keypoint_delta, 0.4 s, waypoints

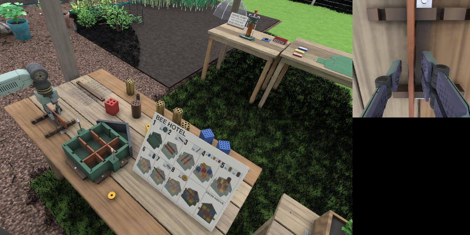R -568 762 777, 0 100 0, -64 0 -77, 28. Base. Camera 821, 7 68 73, 99 -10 0

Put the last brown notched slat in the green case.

R500500500482500478517500521
